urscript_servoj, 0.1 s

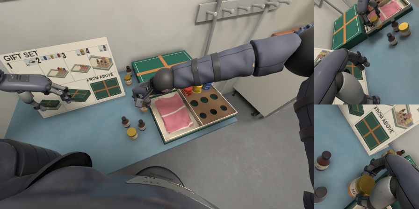R joints 106 3 -113 105 69 -36 51, 412 161 109, 1 1 -100, 41 91 1, 35, tips 15 19 124, 24 69 125, 6 69 126, -10 40 59, -21 40 54. L joints 92 124 -81 125 121 -73 -46, 268 440 204, 0 0 -100, -70 71 0, 65, tips 15 -7 125, 24 -87 126, 6 -87 125, -10 -40 66, -21 -39 59. Torso joints 729. Base. Head 14 55. Camera 120 19 549, 56 14 -82, 24 -97 0
servoj([1.8483, 0.0555, -1.9807, 1.8271, 1.2048, -0.6196, 0.8969]) # right
rq_move(162) # right
set_thumb([0.015, 0.019, 0.124]) # right
set_index([0.024, 0.069, 0.125]) # right
set_middle([0.006, 0.069, 0.126]) # right
set_ring([-0.010, 0.040, 0.059]) # right
set_little([-0.021, 0.040, 0.054]) # right
servoj([1.6114, 2.1708, -1.4126, 2.1802, 2.1173, -1.2789, -0.8031]) # left
rq_move(81) # left
set_thumb([0.015, -0.007, 0.125]) # left
set_index([0.024, -0.087, 0.126]) # left
set_middle([0.006, -0.087, 0.125]) # left
set_ring([-0.010, -0.040, 0.066]) # left
set_little([-0.021, -0.039, 0.059]) # left
set_torso([0.729])
set_base([0.000, 0.000, 0.0000])
set_head([0.2456, 0.9597])

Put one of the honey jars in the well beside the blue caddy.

servoj([1.8763, 0.1791, -2.0111, 1.8623, 1.2946, -0.5744, 0.7541]) # right
rq_move(201) # right
set_thumb([0.016, 0.041, 0.119]) # right
set_index([0.023, 0.060, 0.123]) # right
set_middle([0.006, 0.059, 0.122]) # right
set_ring([-0.010, 0.041, 0.057]) # right
set_little([-0.021, 0.040, 0.053]) # right
servoj([1.6110, 2.1703, -1.4136, 2.1814, 2.1158, -1.2772, -0.8023]) # left
rq_move(80) # left
set_ring([-0.010, -0.041, 0.066]) # left
set_base([0.000, 0.000, 0.0005])
